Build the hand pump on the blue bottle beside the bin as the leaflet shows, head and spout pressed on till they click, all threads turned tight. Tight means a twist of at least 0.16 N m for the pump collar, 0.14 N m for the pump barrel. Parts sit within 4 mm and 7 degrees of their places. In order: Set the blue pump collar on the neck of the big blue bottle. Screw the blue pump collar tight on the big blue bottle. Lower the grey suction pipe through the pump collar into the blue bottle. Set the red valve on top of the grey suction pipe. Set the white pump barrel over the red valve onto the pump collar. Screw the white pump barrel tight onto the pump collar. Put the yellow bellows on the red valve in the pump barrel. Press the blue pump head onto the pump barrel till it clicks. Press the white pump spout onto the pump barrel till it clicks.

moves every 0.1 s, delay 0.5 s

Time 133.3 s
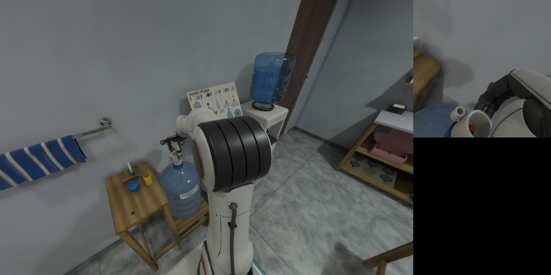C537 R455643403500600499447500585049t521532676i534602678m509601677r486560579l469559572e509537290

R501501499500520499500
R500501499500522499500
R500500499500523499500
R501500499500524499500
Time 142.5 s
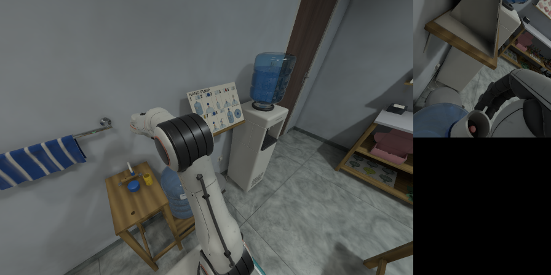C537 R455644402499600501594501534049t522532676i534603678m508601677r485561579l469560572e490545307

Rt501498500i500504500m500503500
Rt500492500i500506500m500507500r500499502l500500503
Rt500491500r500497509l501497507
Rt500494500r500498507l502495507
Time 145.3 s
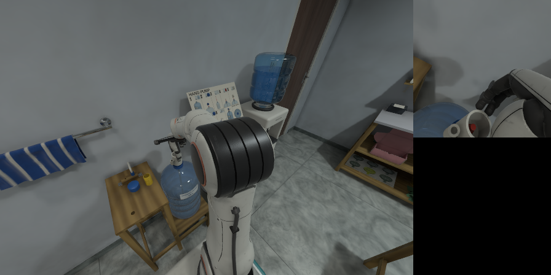C537 R455644402500600499455501589068t522522676i534611678m509611677r486557594l470555584e509537288

R500499500500478501500
R501499500499472501500
R501500501499467501500
R500500501499466501500t500505500i500495500m500496500
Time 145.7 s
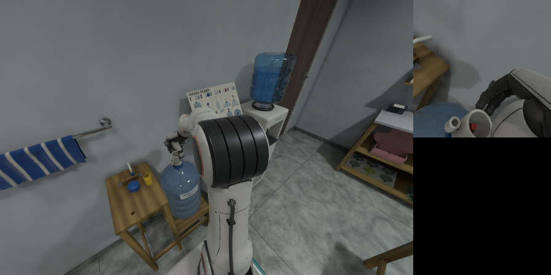C537 R456644403501600500432500573068t522522676i534611678m509611677r486557594l470555584e509537292

R500500500499469500500t500511500i500489500m500490500
R501499499499477500500t500504500i499498500m500499500
R501500499499490500500t501516498i499493499m499493499r500501497l500500498
Rt502528493i498487497m499488496r500500496l501500496
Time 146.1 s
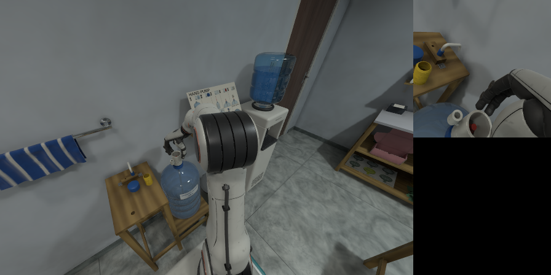C537 R455644403500600501409500542068t522522676i534611678m509611677r486557594l470555584e509539299

R501499499499500500500t503540488i498479495m499480494r500500496
Rr500500496l501501496
Rt504538488i498477495m500481494r500500496l501501496
Rr500501496
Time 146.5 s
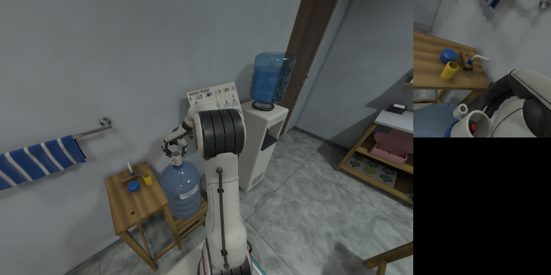C537 R455644403500600501400500503056t522529676i534606678m509606678r486557594l470555584e507543311

Ri498478495r500501496l501501497
R499499499t503536489i498479495m499483495r500501496l500501497
Rt503533490i498481496m499485496r500501496l500501497
Rt503531491i498482496m500486496r499501496l500501497
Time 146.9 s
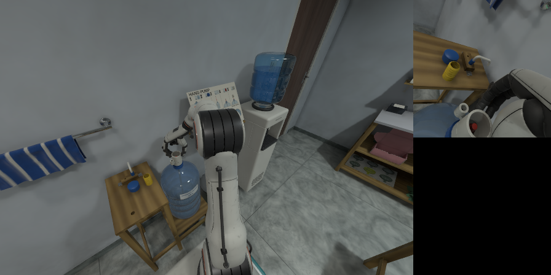C537 R455644403500600500400500502049t522533676i533604678m508603677r486557588l470556580e507544313

Rt502529493i498484497m500487497
Rt502527493i498485497m500488497r499502498l500501498
R500499498500501500500t502525494i498486497m500489497l500501499
R500500498500512500500t502524494m500490497r500502499
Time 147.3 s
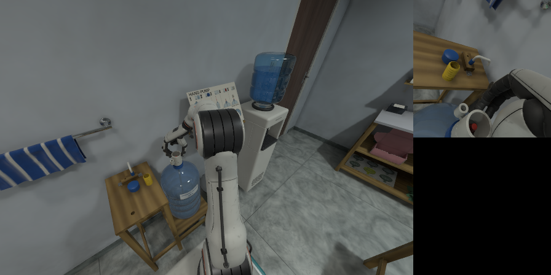C537 R455644403500600500400500502049t522533676i534603678m508602677r486558583l470558575e507544313

R500501499500525500500r500502499
R501501498500532500500t503528493i498485497m500489497
R501500498501533500500t503530492i498484497m500488496
R500500498501533500500t504531492m500487496
